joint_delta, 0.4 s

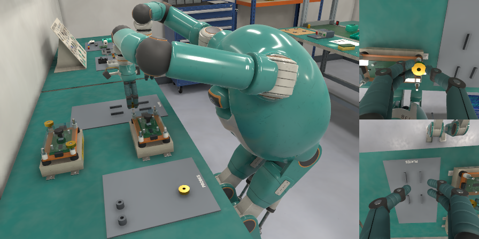R joints 117 96 -63 134 115 -95 -23, 360 -256 959, 0 -1 -100, 0 100 -1, 33, tips 0 -26 145, 12 25 146, -12 25 147. L joints 132 29 -81 86 -74 88 -4, 451 -93 917, 0 0 -100, 1 -100 0, 20, tips 0 20 146, 12 -16 146, -12 -18 147. Torso joints 365. Base. Camera 520 891 1347, -21 -86 -46, -96 26 -5

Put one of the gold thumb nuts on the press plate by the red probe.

R500500500500500500500501t500500500i500500500m500499500 L498503500506497496503485t500490497i500506498m500509497
